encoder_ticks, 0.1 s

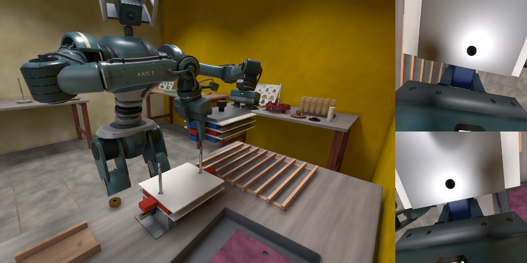R joints 79 33 -79 99 88 -83 -20, 465 -68 206, 0 26 -97, 99 -10 -2, 32. L joints 77 44 -74 95 92 -86 -46, 488 167 206, -3 -26 -96, -100 10 0, 32. Torso joints 468. Base. Camera 828 -519 406, -59 74 -31, 78 63 2
2948,2426,1154,3174,3049,1104,1822,32,2921,2552,1203,3127,3096,1064,1519,32,468,0,0,2048

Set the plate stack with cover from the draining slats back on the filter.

2941,2513,1166,3199,3069,1098,1766,0,2928,2475,1192,3115,3075,1071,1580,0,469,0,0,2048
